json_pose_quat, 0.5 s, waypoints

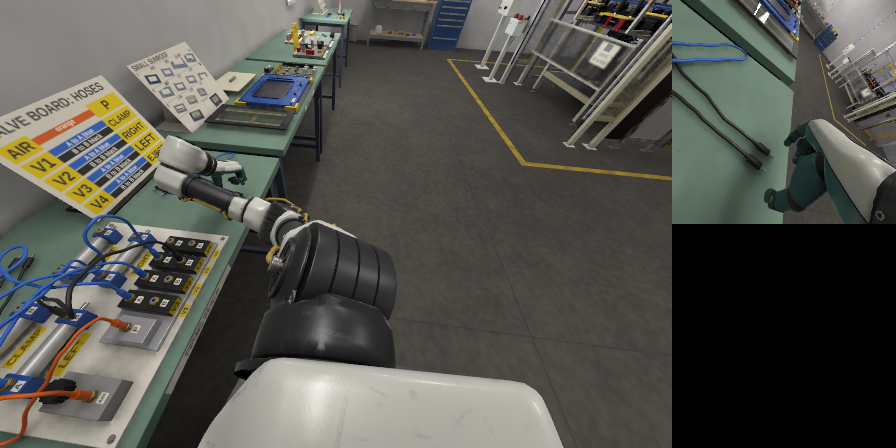R 387 -640 58, -12 2 -99, -26 -96 2, 47, tips 15 4 123, 15 89 125, 6 44 74, -10 40 66, -22 39 60. Base. Head -85 49. Camera 18 -84 577, 3 -65 -76, -100 -9 4
{"arm": {"position": [0.387, -0.640, 0.058], "rotation": [0.000, -0.989, 0.134, 0.060], "gripper": 0.047, "thumb": [0.015, 0.004, 0.123], "index": [0.015, 0.089, 0.125], "middle": [0.006, 0.044, 0.074], "ring": [-0.010, 0.040, 0.066], "little": [-0.022, 0.039, 0.060]}, "base": [0.000, 0.000, 0.000], "head": [-1.482, 0.853]}

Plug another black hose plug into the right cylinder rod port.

{"arm": {"position": [0.386, -0.636, 0.048], "rotation": [0.015, -0.982, 0.157, 0.102], "thumb": [0.016, 0.004, 0.123], "middle": [0.006, 0.043, 0.074]}}
